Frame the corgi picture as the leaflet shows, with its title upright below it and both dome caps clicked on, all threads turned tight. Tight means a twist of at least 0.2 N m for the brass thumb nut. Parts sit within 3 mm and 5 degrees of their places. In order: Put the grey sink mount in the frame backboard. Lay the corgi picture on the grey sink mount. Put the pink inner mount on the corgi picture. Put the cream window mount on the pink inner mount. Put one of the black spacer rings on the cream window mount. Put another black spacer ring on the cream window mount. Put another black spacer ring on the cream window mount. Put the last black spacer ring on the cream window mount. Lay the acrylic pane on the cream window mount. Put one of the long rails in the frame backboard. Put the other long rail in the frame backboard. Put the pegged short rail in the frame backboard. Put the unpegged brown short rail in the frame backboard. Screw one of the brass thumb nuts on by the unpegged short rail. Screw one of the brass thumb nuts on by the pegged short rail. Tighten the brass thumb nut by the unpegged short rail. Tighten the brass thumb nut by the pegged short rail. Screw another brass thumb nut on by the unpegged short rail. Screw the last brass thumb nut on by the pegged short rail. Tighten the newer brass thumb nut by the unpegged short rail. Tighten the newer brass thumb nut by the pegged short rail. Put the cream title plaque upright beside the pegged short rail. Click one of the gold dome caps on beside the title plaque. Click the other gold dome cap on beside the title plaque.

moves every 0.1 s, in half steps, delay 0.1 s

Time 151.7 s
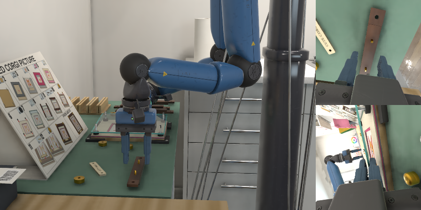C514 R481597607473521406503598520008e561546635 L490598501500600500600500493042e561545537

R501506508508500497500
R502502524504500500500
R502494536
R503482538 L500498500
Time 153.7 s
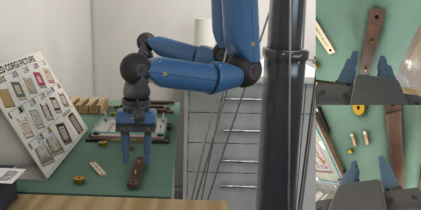C514 R486593647493594466510535593042e563546634 L490598501500600500600500493042e561545537

R507516540536496494500
R507516540534496494500
R506516534530496494500
R506512524522496497500
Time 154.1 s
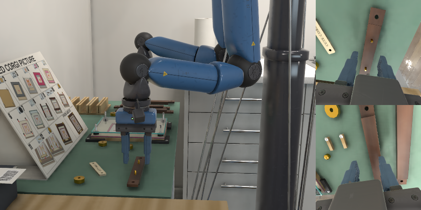C514 R488597655498600492508508599042e564546634 L490598501500600500600500493042e561545537

R503508514512498499500
hold
hold
hold
R500516498
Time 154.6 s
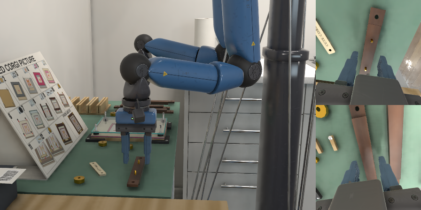C514 R488598658500600500507500600042e565546634 L490598501500600500600500493042e561545537

R500530496500502498500
R502532498
R500528500
R502518500
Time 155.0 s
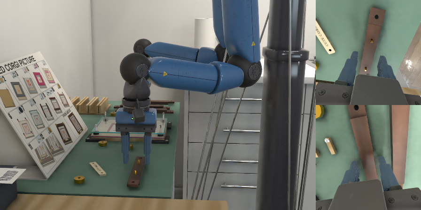C514 R488603658500600500508500600042e565546635 L490598501500600500600500493042e561545537

hold
hold
R500498500500500500474
hold
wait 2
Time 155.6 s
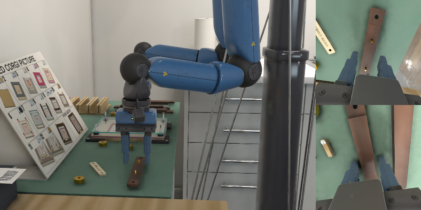C514 R489606658500600500508500600042e565546635 L490598501500600500600500493042e561545537

hold
hold
hold
hold
R500498500
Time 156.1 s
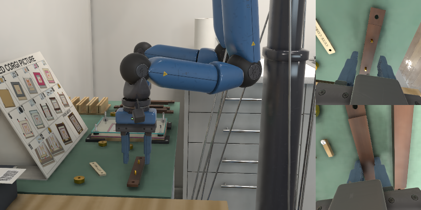C514 R489606658500600500508500600025e565546635 L490598501500600500600500493042e561545537

R500484498
R499468492
R496458470
R492456446
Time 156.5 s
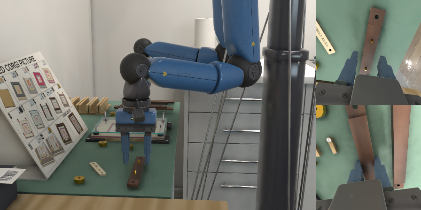C514 R488601656500600500508500600025e565546635 L490598501500600500600500493042e561545537

R489464425
R488474411
R486478407500498500500
R486480407
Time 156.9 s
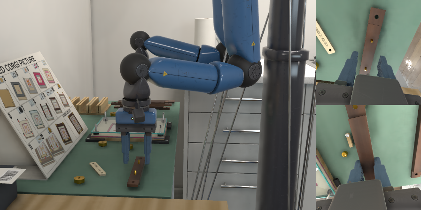C514 R486594639501600501507499600025e565546637 L490598501500600500600500493042e561545537

R486480405
R486480405
R488482413
R489486423
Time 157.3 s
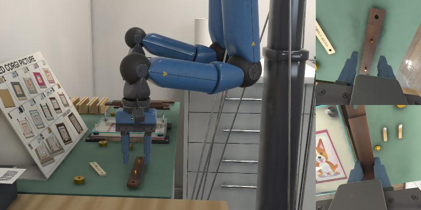C514 R483589618500600501507499600025e559546639 L490598501500600500600500493042e561545537

R492502446
R496516474
R497512492
R498504498
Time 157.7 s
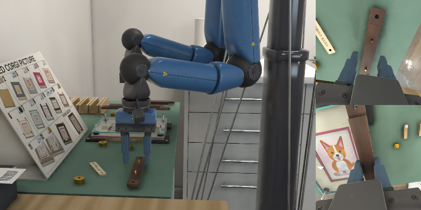C514 R482590608501600501507499600025e554547638 L490598500500600500600500493042e561545537

R500500500
hold
R500500500
R500506500
R500514500
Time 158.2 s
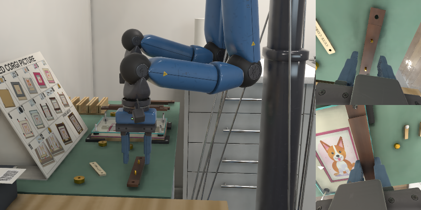C514 R482590608500600500507500600025e554547638 L490598501500600500600500493042e561545537

R502516500498500502500
R500516500
R500518502500500500500
R500518502
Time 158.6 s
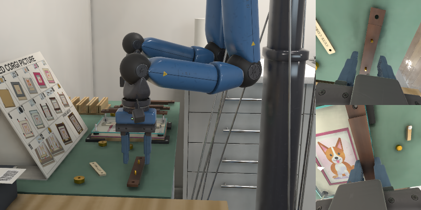C514 R482594608500600499507501600025e555547638 L490598501500600500600500493042e561545537

R500518502
R500516502
R500510500
hold
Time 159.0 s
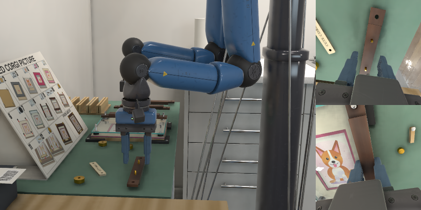C514 R482598608500600500507500600025e556547638 L490598500500600500600500493042e561545537

hold
R500500500500500502511
hold
hold
hold
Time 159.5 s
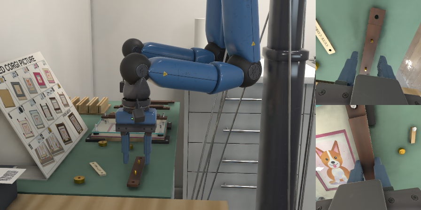C514 R482598608500600500507500600027e555547638 L490598501500600500600500493042e561545537

R500498502
R500482500
R500462502500500500506
R501440512
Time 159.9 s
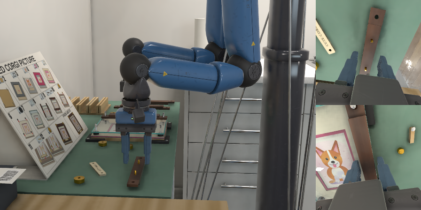C514 R482597608500600500507500600036e556547639 L490598501500600500600500493042e561545537

R502430526
R504452558
R506484588
R507504602
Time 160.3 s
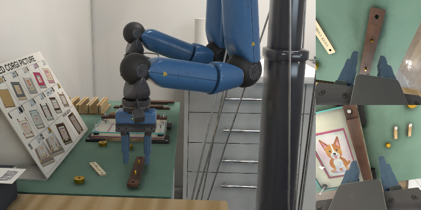C514 R482584615499600499507501600042e556547639 L490598500500600500600500493042e561545537

R507512604502502500500
R507514604
R507512604502502500500
R507512604
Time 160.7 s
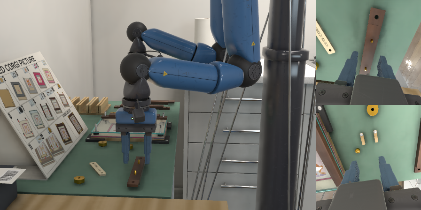C514 R483586638500600499508501600042e561546638 L490598501500600500600500493042e561545537

R505514604
R505514604
R507516598502502500500
R505526576
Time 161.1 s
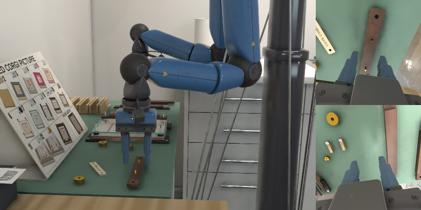C514 R485589661499600499508501600042e559546636 L490598500500600500600500493042e561545537

R503536552
R502540528
R501534510
R500520502
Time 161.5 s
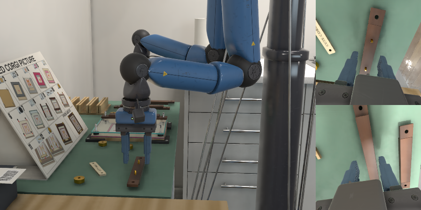C514 R485596673500600499509501600042e556547637 L490598501500600500600500493042e561545537

hold
hold
hold
R500514502
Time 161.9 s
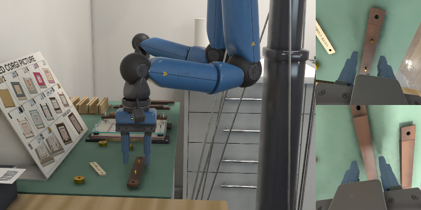C514 R485598673500600500509500600042e557547637 L490598501500600500600500493042e561545537

R500528502
R500532500
R500528500
R500516500
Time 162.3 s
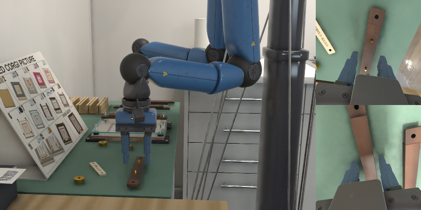C514 R485604673500600500509500600042e557547636 L490598501500600500600500493042e561545537

hold
hold
R502500500500500498474
hold
hold
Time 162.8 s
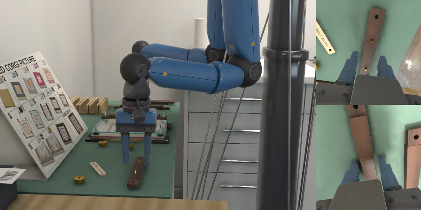C514 R486606673500600500509500600042e556547637 L490598501500600500600500493042e561545537

hold
hold
hold
R500496500
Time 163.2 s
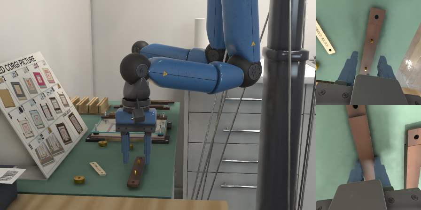C514 R486606673500600500509500600025e556547637 L490598501500600500600500493042e561545537

R500482500
R500464498
R499442490
R498428476
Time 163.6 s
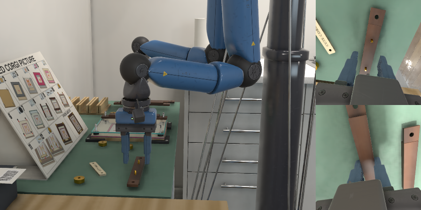C514 R486600673500600500509500600025e556547637 L490598501500600500600500493042e561545537

R496444444
R494470414
R493488400
R495496398
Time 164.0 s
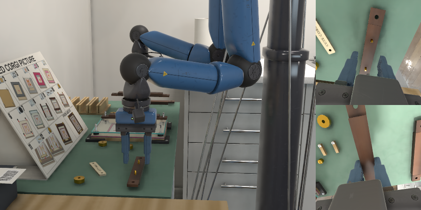C514 R484590659500600501509499600025e559546636 L490598501500600500600500493042e561545537

R495498398498498500500
R493498398
R493498396
R493498396
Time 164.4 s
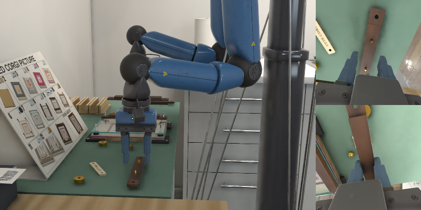C514 R483589636501600501508499600025e561546638 L490598501500600500600500493042e561545537

R493498396
R493496396498498500500
R495496396
R495498398
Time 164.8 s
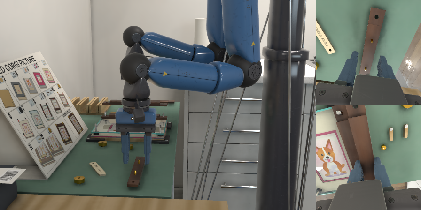C514 R482588613500600501508499600025e557547639 L490598501500600500600500493042e561545537

R493498398
R493498396
R493498396
R493496396498498500500
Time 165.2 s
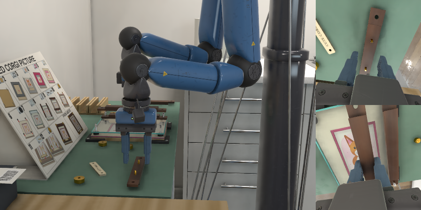C514 R481588591500600501508499600025e547546634 L490598501500600500600500493042e561545537

R493496402
R496500412
R498512442
R498520472
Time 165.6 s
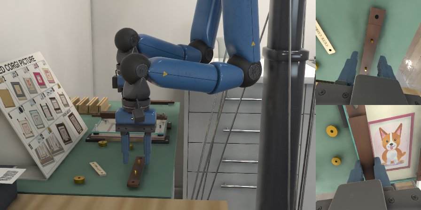C514 R479588571500600500507500600025e538544624 L490598500500600500600500493042e561545537

R499514490
hold
R500500500
hold
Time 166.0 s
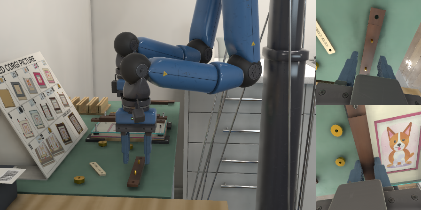C514 R479590569500600500507500600025e537544623 L490598501500600500600500493042e561545537

hold
R498504500502500500500
R496508500
R498506498
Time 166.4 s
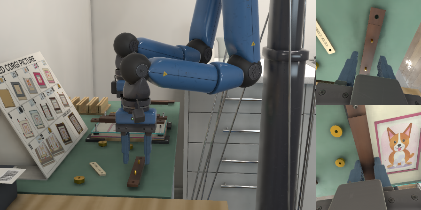C514 R479591569500600500507500600025e537544622 L490598500500600500600500493042e561545537

R500502500500500502500
hold
hold
R500506500
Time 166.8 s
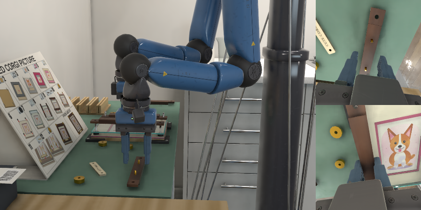C514 R479592569500600501507499600025e537544622 L490598501500600500600500493042e561545537

R500512498
R500518498
R500524498498500500500
R500522498
